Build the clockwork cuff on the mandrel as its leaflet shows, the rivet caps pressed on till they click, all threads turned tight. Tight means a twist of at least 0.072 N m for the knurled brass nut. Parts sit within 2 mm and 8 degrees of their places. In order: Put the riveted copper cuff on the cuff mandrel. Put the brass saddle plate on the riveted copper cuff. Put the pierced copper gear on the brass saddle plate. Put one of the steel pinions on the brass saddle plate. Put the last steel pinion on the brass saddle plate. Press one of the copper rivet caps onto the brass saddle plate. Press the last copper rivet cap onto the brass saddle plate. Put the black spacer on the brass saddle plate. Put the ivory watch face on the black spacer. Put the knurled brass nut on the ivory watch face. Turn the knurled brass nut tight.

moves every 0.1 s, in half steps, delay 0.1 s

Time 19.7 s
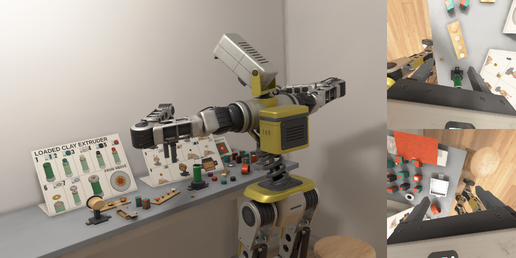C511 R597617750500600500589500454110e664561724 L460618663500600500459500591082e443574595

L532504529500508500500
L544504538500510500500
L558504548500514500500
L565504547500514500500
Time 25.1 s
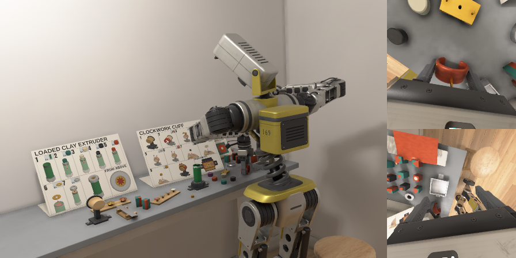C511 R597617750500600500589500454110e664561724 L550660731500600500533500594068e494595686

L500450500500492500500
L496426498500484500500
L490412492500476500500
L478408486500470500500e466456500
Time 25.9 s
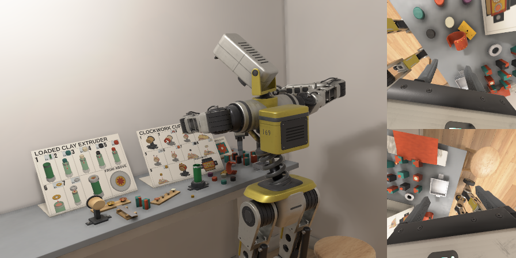C511 R597617750500600500589500454110e664561724 L542632726500600501502499600060e483583685

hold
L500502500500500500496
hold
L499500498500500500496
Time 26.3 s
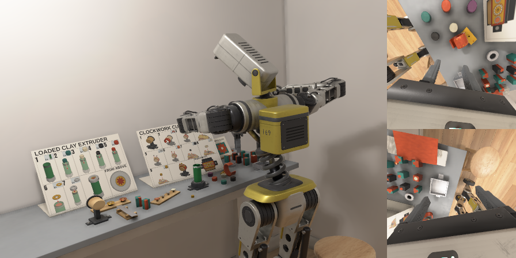C511 R597617750500600500589500454110e664561724 L541630725500600500498500600052e481582684

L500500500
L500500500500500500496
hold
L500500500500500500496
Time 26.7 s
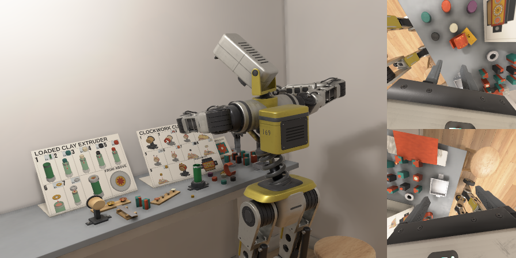C511 R597617750500600500589500454110e664561724 L541630725500600500498500600044e481582684

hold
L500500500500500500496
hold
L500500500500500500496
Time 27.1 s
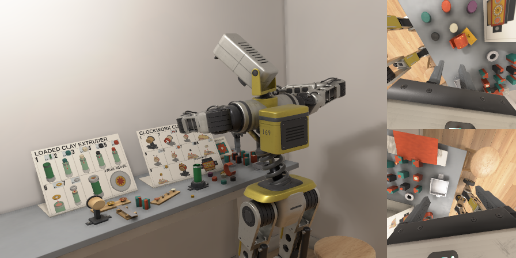C511 R597617750500600500589500454110e664561724 L541630725500600500498500600036e481582684

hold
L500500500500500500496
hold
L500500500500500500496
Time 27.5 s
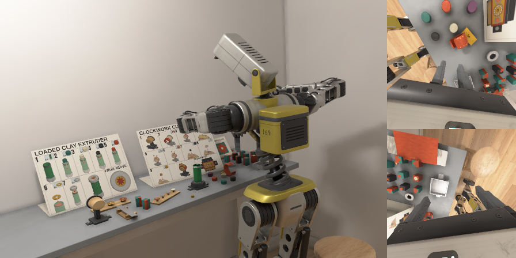C511 R597617750500600500589500454110e664561724 L541630725500600500498500600028e481582684

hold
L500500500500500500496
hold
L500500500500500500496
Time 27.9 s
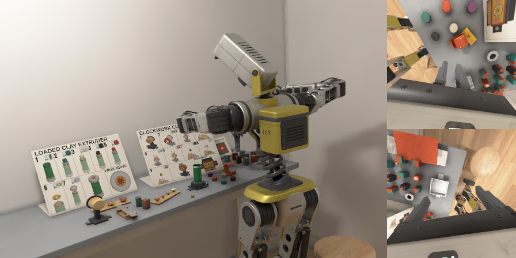C511 R597617750500600500589500454110e664561724 L541630725500600500498500600020e481582684

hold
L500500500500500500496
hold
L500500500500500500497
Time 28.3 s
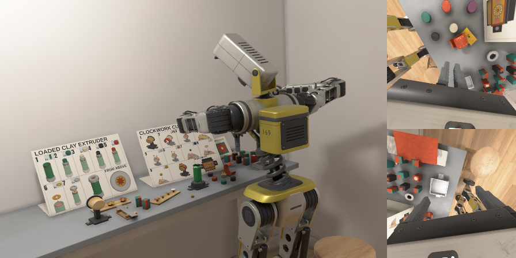C511 R597617750500600500589500454110e664561724 L541630725500600500498500600012e481582684

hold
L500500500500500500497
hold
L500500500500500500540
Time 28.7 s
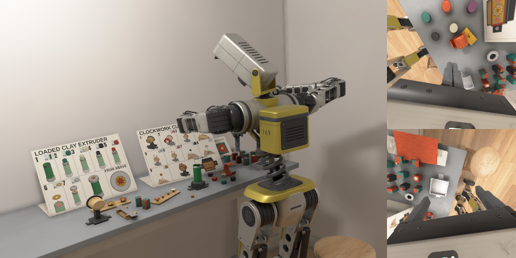C511 R597617750500600500589500454110e664561724 L541630725500600500498500600001e481582684

L498502501500490503540
L492504503500476507525
L491504504499466508500
L490502502499464508500
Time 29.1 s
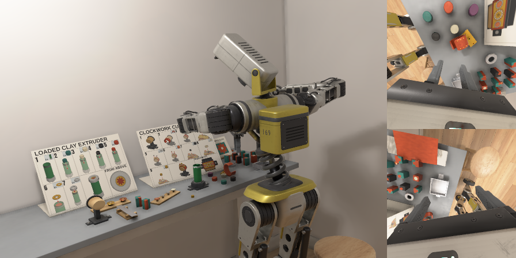C511 R597617750500600500589500454110e664561724 L540630725499600500492500600041e482582684

L490504502497464509500
L490504502497464509500
L491504501497466509500
L491504501496466508500e507478507
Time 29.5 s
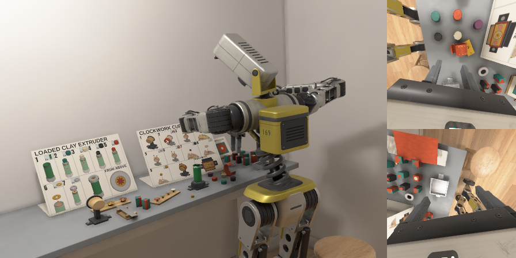C511 R597617750500600500589500454110e664561724 L538631726492600497465500594047e484582686

L490504502496464508500e507476507
L490502502496464508500e509486506
L493502500493466507500e511492505
L491502501493466507500e508482504
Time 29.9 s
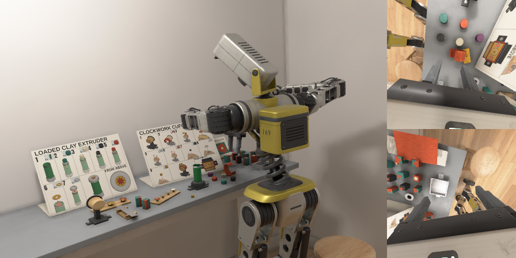C511 R597617750500600500589500454110e664561724 L536632726487599491441499581047e486579687

L491504501495464506500e509484506
L493502500493464505500
L493502500492466506500
L493504500492466506500
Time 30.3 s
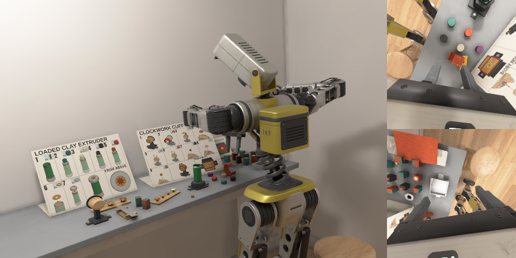C511 R597617750500600500589500454110e664561724 L534633726485597483422499562047e488577688

L493504500492464503500
L494504502492464503500e507500503
L493504500491466504500e508488504
L496502501492466503500
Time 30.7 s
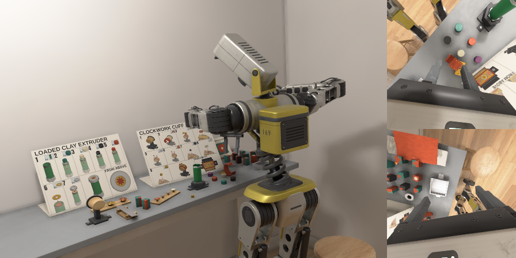C511 R597617750500600500589500454110e664561724 L532633726489595472407500536047e490578688

L496502501491464501500
L496504501490464500500
L494504502491466501500
L494502502491464501500e496500498
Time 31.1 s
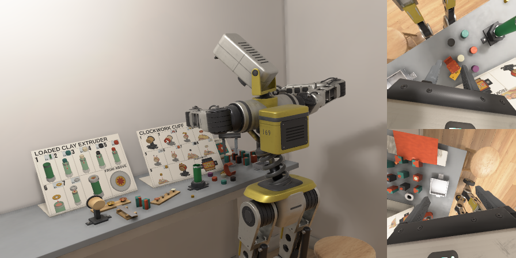C511 R597617750500600500589500454110e664561724 L531634726496593463400500510047e491578689

L496502501490464500500
L497502502492466499500
L497504502491466497500
L497504502491464497500
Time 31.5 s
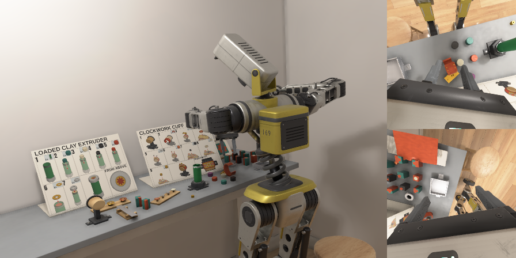C511 R597617750500600500589500454110e664561724 L530635727507590457402500483047e490579688

L497502502491464497500
L498502504492464496500
L496504505492464496500
L496502505492466496500
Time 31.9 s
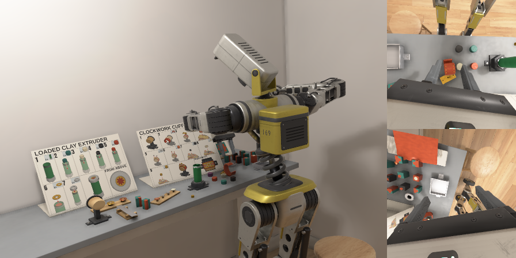C511 R597617750500600500589500454110e664561724 L530635727520587455409500460047e487582687

L498502504494466495500
L498502504494468495500
L498502504495480496500
L500502503499492498500
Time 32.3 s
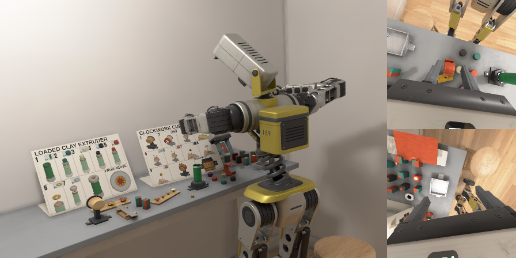C511 R597617750500600500589500454110e664561724 L529636728535583457422500437047e483585685

hold
hold
L499516498
L499532498
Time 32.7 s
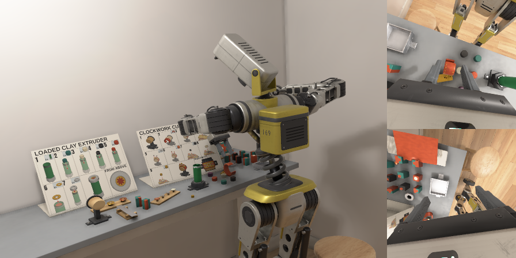C511 R597617750500600500589500454110e664561724 L529636729538583459427500432047e482585684

L500542500
L501544502e511510502
L500538500e511510502
L500528500
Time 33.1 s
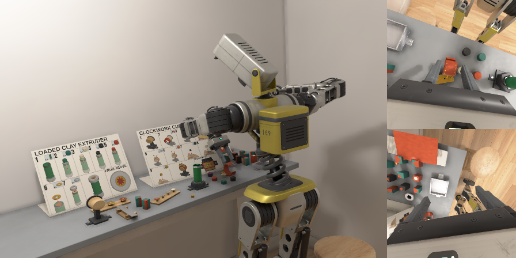C511 R597617750500600500589500454110e664561724 L529644729538582458427500432047e484589684

L500516500
hold
hold
L500500500500500500496
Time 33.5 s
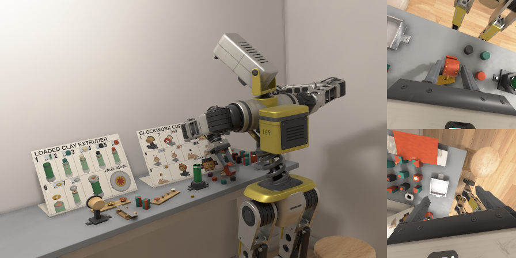C511 R597617750500600500589500454110e664560724 L529648729538582458427500432047e485590684

hold
L500500500500500500496
hold
L500500500500500500496
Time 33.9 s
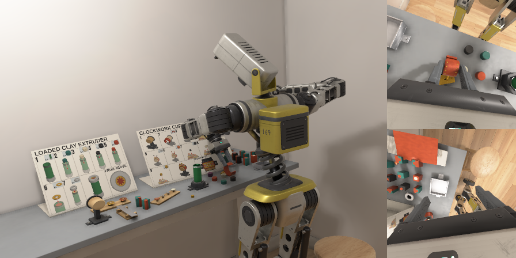C511 R597617750500600500589500454110e664560724 L529648729538582458427500432039e485590684

hold
L500500500500500500496
hold
L500500500500500500496
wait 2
L500478500501500502500
L500456500502502503500
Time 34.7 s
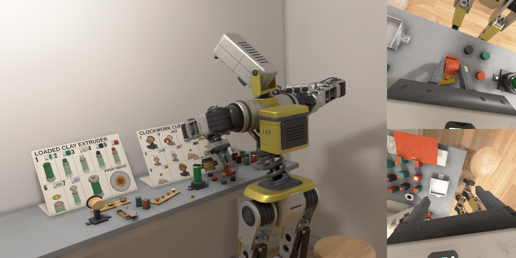C511 R597617750500600500589500454110e664560724 L529648729538582458427500432034e485590684

L504456499511506509500
L510468500519508516500
L513484501524510520500
L513498501525512522500
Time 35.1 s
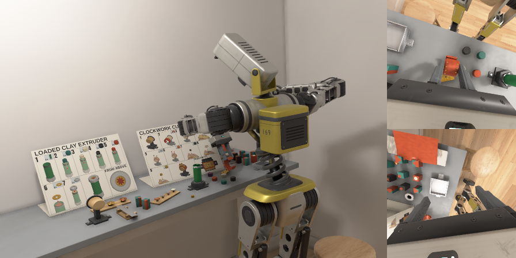C511 R597617750500600500589500454110e664560724 L530640729531588464424500435034e481585684

L513504501527512521500e490476500
L512502504528512519500
L512502504528512519500
L514504502528512519500
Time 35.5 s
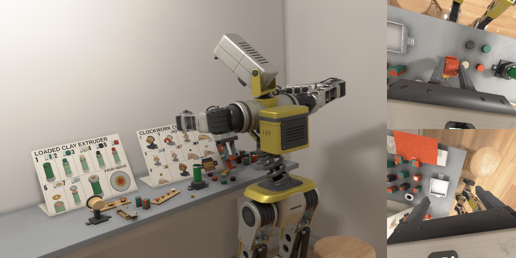C511 R597617750500600500589500454110e664561724 L532640729513597481418500442034e479580684

L514504502528512519500
L514504502530512518500
L515506504529512517500
L515506504530512515500
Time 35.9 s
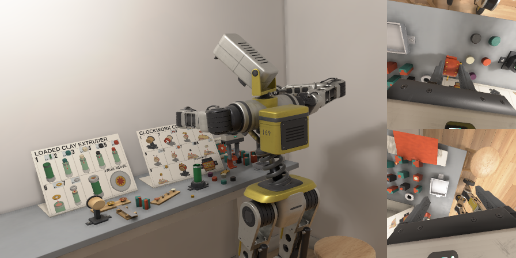C511 R597617750500600500589500454110e664561724 L535641730498600503413500450034e480576684

L515506504530512515500
L517506503530512515500e516484509
L517508503532512514500
L517510503532514514500
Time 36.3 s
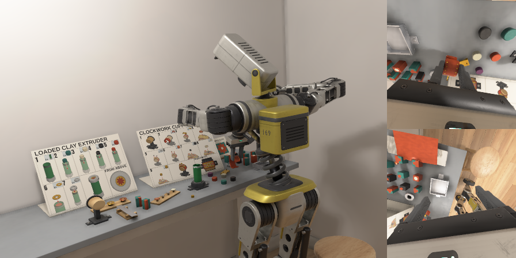C511 R597617750500600500589500454110e664561724 L539643730488596527409500458034e482574686

L517510503532512514500
L517510503532512512500
L517512503532512512500
L518512505532512512500
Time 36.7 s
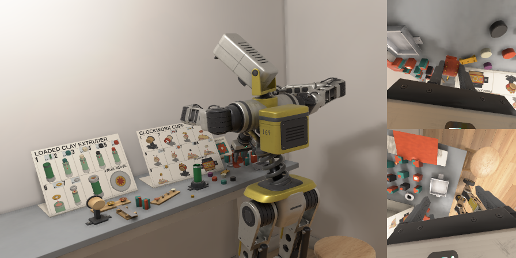C511 R597617750500600500589500454110e664561724 L543645731482584551406500467034e486574687

L519512503534512510500
L518512502533512509500
L517516500533512509500e526540502
L514522502533510509500e515562494
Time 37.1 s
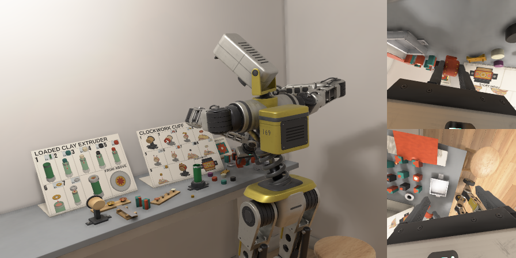C511 R597617750500600500589500454110e664561724 L546647732482570569403500475034e492578689

L509526503529506507500e511570488
L504528502522502504500e506564484
L500524500514500502500e502546486
L498516501e500530490
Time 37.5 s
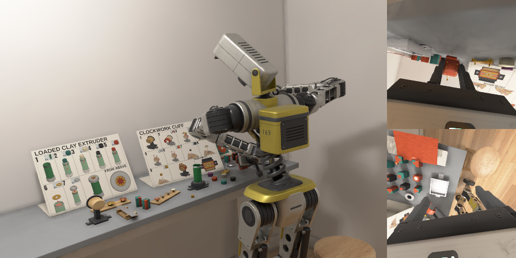C511 R597617750500600500589500454110e664561724 L549653732483550585402500480034e495592687

L500512497e496522491
L501512494500500500500e495522489
L501512492e495522489
L501516492e495522489
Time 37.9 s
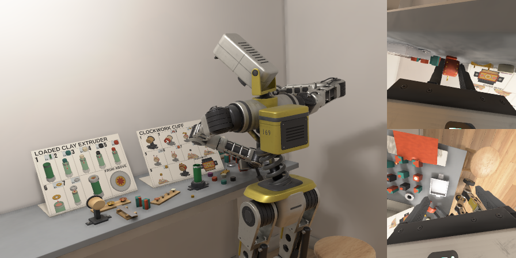C511 R597617750500600500589500454110e664561724 L549656732482547587402500480034e494597685

L500516493e495522489
L500516493e495520489
hold
hold
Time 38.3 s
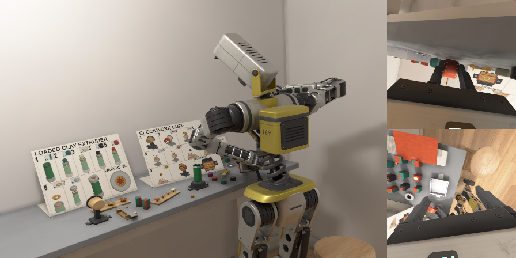C511 R597617750500600500589500454110e664561724 L549658731483546587402500480034e493602682

hold
L500502500500500500519
hold
hold
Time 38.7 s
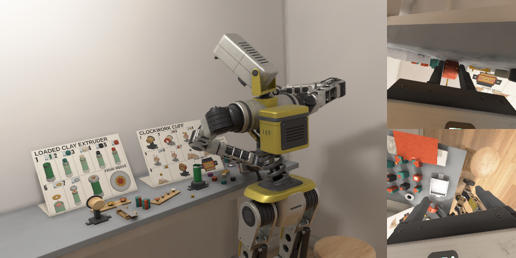C511 R597617750500600500589500454110e664561724 L549659730483547587402500480049e493603682

hold
L500492500492500499500
L499480498479500495500
L499472498471500493500
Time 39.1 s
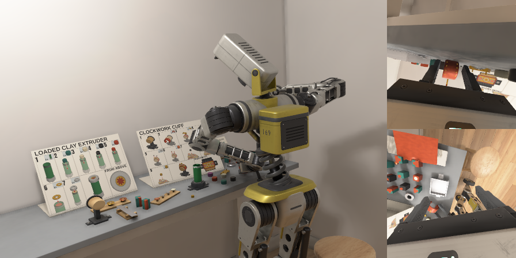C511 R597617750500600500589500454110e664561724 L549658730483549586402500480053e493602682

L502466499467502494500
L502464499465506495500
L502464503467512494500e473452507
L501466509468518496500e472450505
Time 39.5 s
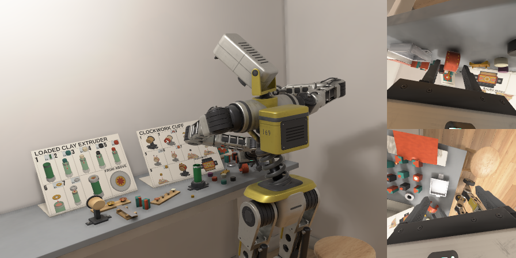C511 R597617750500600500589500454110e664561724 L549651730487569572402499482053e487595683

L501470512471522496500
L501474512474524498500
L501478509477528499500
L502484506480530499500
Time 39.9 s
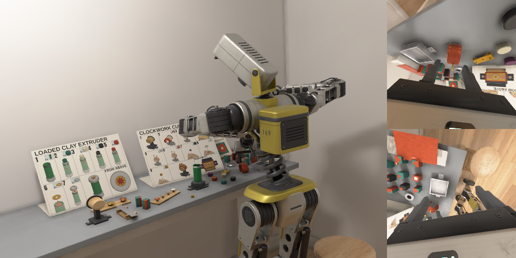C511 R597617750500600500589500454110e664561724 L550644732499583556400499498053e482586684

L502490506482532503500
L502492506483532504500
L501494504483532504500
L500494503485534503529
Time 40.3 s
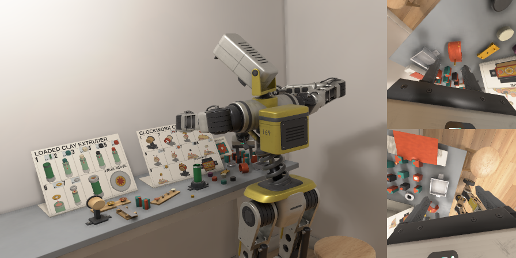C511 R597617750500600500589500454110e664561724 L550642733509590542402499522053e479581683

L501496502488534504500
L501498502489534505500e506484505
L500500500487534506500
L498500501489534508500
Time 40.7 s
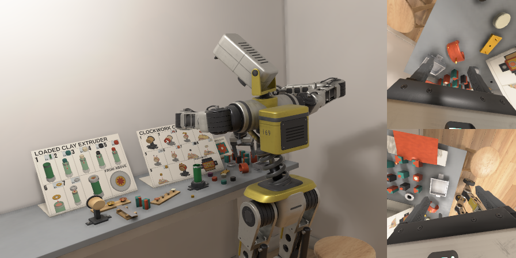C511 R597617750500600500589500454110e664561724 L550641734515594531410500543082e479578684

L498498501490534507500
L498498501491534509500
L498498501490534510500
L500498503490534510500
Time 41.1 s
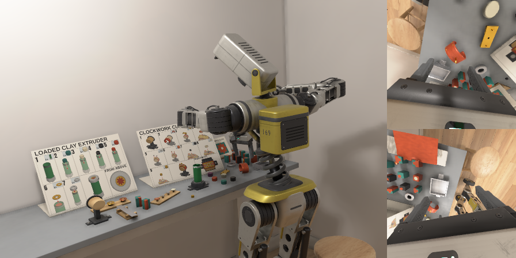C511 R597617750500600500589500454110e664561724 L550641734516597519424500565082e481576685

L497498502492534510500
L497498502494534512500
L497498502494534512500
L497498502494534512500
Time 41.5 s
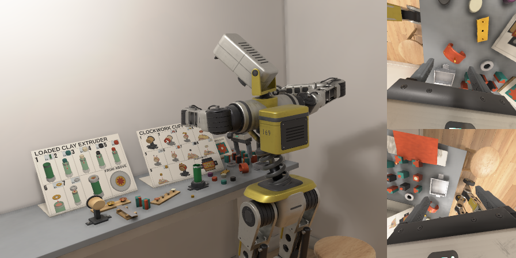C511 R597617750500600500589500454110e664561724 L549640734511599507446500584082e486576687

L495498503495534511500
L495498503495534511500
L495498503496532512500e522486507
L498498504499522508500
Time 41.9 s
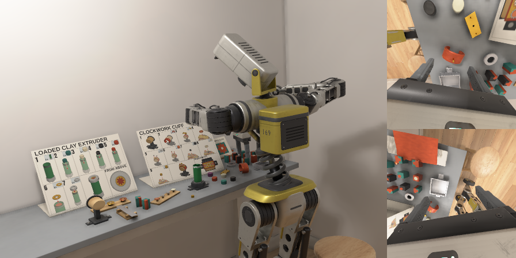C511 R597617750500600500589500454110e664561724 L549640735504600501470500595082e491575689

L500498503501510504500
L500500500
L500500500500500500500
hold
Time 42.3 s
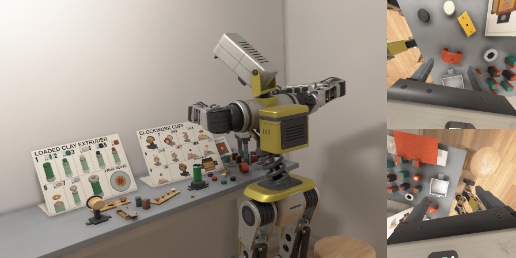C511 R597617750500600500589500454110e664560724 L548639735500600500481500598082e493573690

hold
L500518500
L500540500
L500554503
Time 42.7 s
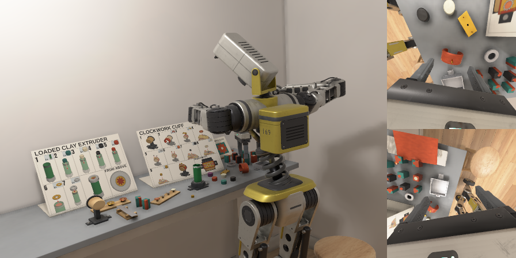C511 R597617750500600500589500454110e664560724 L548641736500600500480500598082e494574690

L500558503
L500558500
L500554500
L500546500
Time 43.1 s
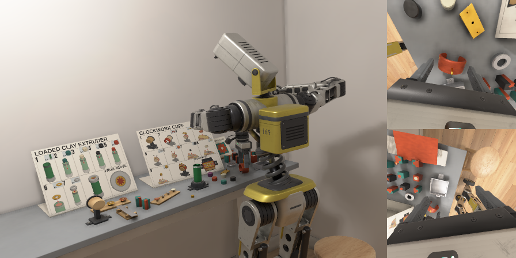C511 R597617750500600500589500454110e664560724 L548655736500600500480500598082e495581690

L500534500
L500518500
hold
hold
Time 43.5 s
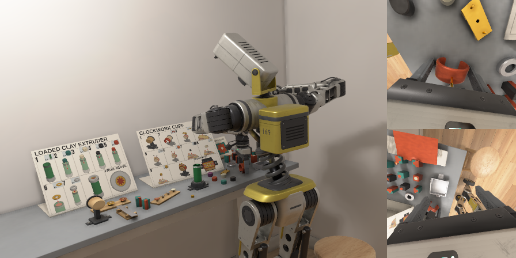C511 R597617750500600500589500454110e664560724 L548661736500600500480500598082e497586689

L500500500500500500496
hold
L500500500500500500496
hold
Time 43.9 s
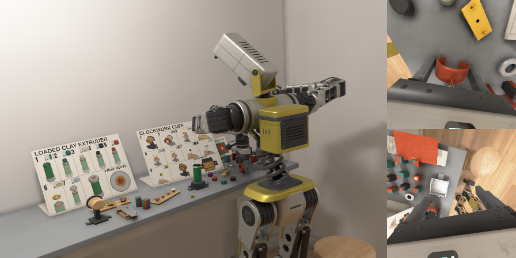C511 R597617750500600500589500454110e664560724 L548661736500600500480500598074e497586689

L500500500500500500496
hold
L500500500500500500496
hold
